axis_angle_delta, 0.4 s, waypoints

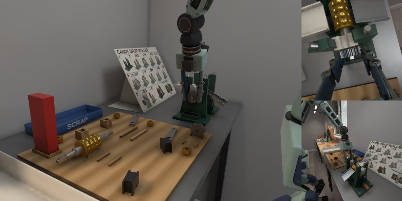R 401 -239 103, 1 -33 -94, -100 0 -1, 43. Base. Camera 150 548 312, 47 -84 -28, -87 -49 3

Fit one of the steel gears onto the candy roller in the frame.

rotation: -0.48 0.69 -0.54 1.0; gripper: 5.4
base: 0.0 0.0 0.0
